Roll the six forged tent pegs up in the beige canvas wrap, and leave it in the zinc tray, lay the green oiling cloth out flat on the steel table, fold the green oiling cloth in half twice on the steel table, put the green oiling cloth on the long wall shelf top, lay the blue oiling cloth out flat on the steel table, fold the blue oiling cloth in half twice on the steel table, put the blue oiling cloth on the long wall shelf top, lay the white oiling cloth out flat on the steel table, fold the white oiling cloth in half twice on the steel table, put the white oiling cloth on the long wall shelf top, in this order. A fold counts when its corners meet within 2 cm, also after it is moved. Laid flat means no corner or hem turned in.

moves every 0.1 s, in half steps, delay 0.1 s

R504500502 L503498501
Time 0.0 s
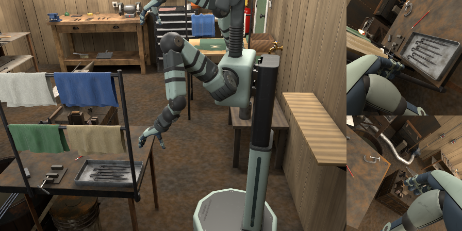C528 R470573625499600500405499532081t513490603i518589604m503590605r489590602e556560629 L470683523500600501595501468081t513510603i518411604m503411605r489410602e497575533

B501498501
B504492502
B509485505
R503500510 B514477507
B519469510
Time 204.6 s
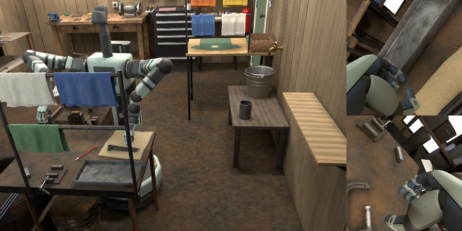C528 R303708637500600500475500403040t512513604i518565605m503565605r489565602e268633707 L430730597500600500521500598006t515474590i515447592m505464562r492466555e483633639

hold
hold
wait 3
Lt500502504i499496505m500500504r500500501
Lt500512511i499485512m499496519r500501511
Lt499525513i501472512m497477536r499494531
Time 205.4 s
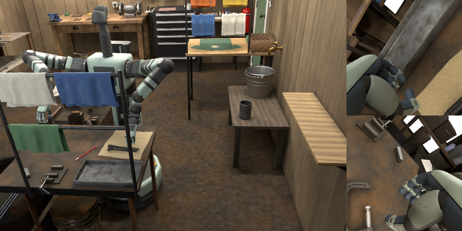C528 R303708637500600500475500403040t512513604i518565605m503565605r489565602e268633707 L431730595500600500521500598009t515475593i514445595m506464565r492466556e484633640

Lt500532508i502473506m498456536r497463544
Lt499523502i504480500m499456522r498448534
Lt499512499m501469506r499457514
Lt498505499m501485500r500476500
Lr500489498
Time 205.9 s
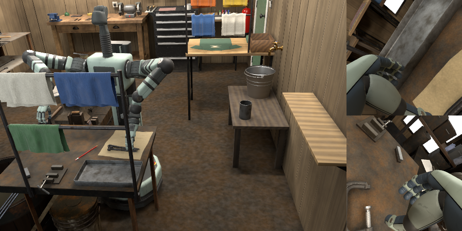C528 R303708637500600500475500403040t512513604i518565605m503565605r489565602e268633707 L431730595500600500521500598081t514508604i517412604m503417606r489421604e484633640

Lm500497500
B498501501
B489507503
L502498503 B476515506
B463522510
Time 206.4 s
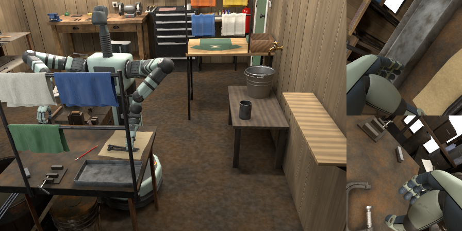C528 R304709637500600500475500403040t512513604i518565605m503565605r489565602e270633708 L432730596500600500521500598081t512511603i518411604m504410605r489410602e486633641

B455526512
B452528513
B456526512
B464520510
B477513506
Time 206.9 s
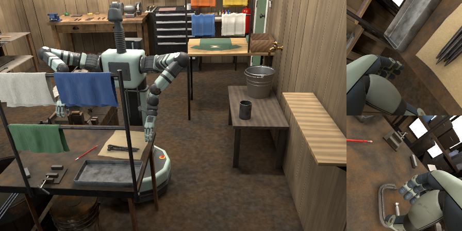C528 R328707654500600499479499402040t512513604i518565605m503565605r489565602e289633722 L457729618499600499516501599081t512511603i518411604m504410605r489410602e508633664

hold
hold
hold
hold
hold
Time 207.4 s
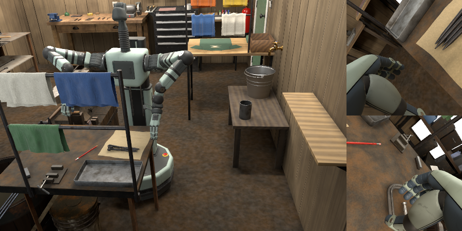C528 R332709656500600500480500402040t512513604i518565605m503565605r489565602e293633725 L462730622500600500516500599081t512511603i518411604m504410605r489410602e512633670

hold
hold
hold
hold
hold
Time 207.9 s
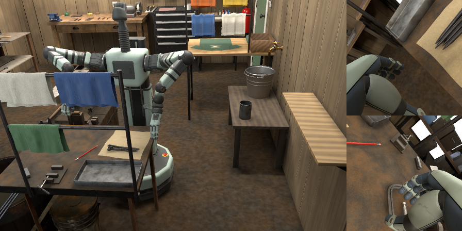C528 R332708657500600500480500402040t512513604i518565605m503565605r489565602e293633725 L462730623500600500515500599081t512511603i518411604m504410605r489410602e513633670

hold
R501494502 L501494502
R501482502e501484497 L501482502e499484498
R501468502e501468497 L501468502e498470497
R499462503e501462497 L499462503e498462497
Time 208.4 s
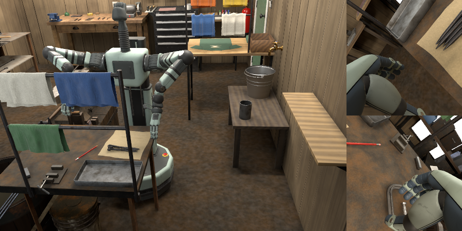C528 R332705657500600500480500402040t512513604i518565605m503565605r489565602e293630725 L462727623500600500515500599081t512511603i518411604m504410605r489410602e513630670

R499470503e501470497 L499470503e498470497
R501484502e501484497 L501484502e498484497
R501496502
hold
hold
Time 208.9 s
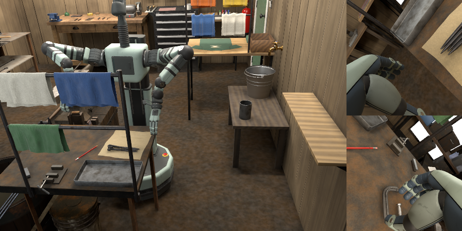C528 R332701657500600500480500402040t512513604i518565605m503565605r489565602e293626725 L462722623500600500515500599081t512511603i518411604m504410605r489410602e513626670

hold
hold
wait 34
R506500494 L497500499t500498501i500501501m500502500r500501500
R516502484 L494500494
R531506469 L488500484r500501500
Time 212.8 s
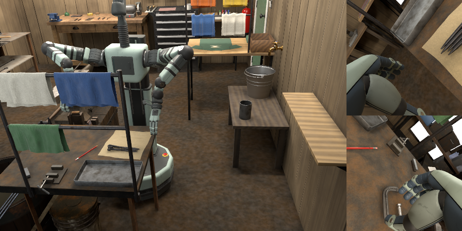C528 R333701656500600500480500402040t512513604i518565605m503565605r489565602e294624722 L462722623500600500515500599081t512510603i518411604m504411605r489411602e512626669

R545510454t501500500 L484500477i500503501m500501500r500501500
R557516442 L480502472t500497501r500502500
R565518436 L478502469t501487503i500508502m500505500r500504500
R566520433t500501500i500499500 L476502465500502500500t500497500i500502500m500503500r500502500
R562520435m501499500r500499500 L477504467t500495501i500501500m500501500r500504500
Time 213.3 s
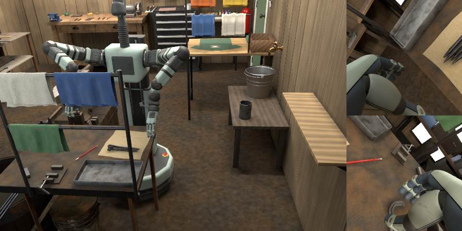C528 R347705641500600500480500402040t513513604i518565605m503565605r489565602e309619699 L457723615500600500516500599074t513502606i518417606m504415605r489415602e504625663

R560522439500498500500t500504500i500498500 L476506470t500483501i500508502m500505501
R557524442t500501500i500499500m500499500e559524437 L477506472t500501499i500501500m500503500r500502500
R554526444 L477508472t500503498i500501499m500504500r500503500
R550526446 L477508472t500506498i500498498m500504499r500505500
R549526449 L480510472t500501499i500501498m500504500
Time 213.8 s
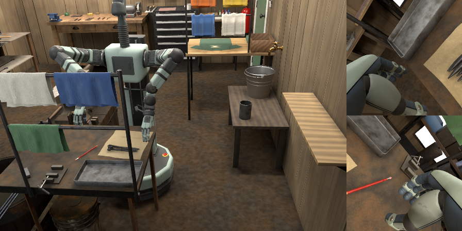C528 R361711626500600501481501402036t513515604i518564605m503564605r489565602e322623685 L451725607500600500516500599065t512498605i517422607m504419605r490418602e497627659

R547526453m500499500r500499500 L481510474t500492500i500496499
R543526455497498499500t500504500i500498500 L479510475500502500500t500499500i500492498
R538528458t500501500i500499500 L480510477t500498500i500495499m500504500r500504500
R536530461t500503500i500499500m500499500 L480512477t500499500i500503499
R533530465t500499500i500501500m501500500 L481514479t500497500i500508500m500505500r500505500
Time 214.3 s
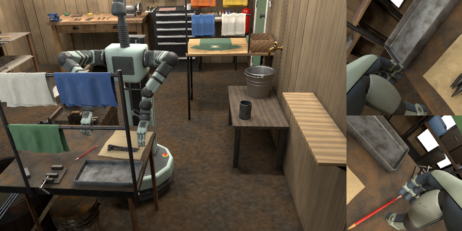C528 R373719613500600500482500402034t513517604i518563605m503563605r489564602e337630675 L446728600500600500517500599064t513496605i517416606m504424605r490423602e490630655

R530530467i500500501m500499500 L481514479t500497500i500510500
R529530470500498500500 L482512480t500493500i500501500
R524530473i500499500 L483514482t501479497i500508500m500506499r500502500
R520532475 L483516482t500499500i500500499m500503500r500503500
R519536478 L483520482t500502500i500503499m500503500r500505500
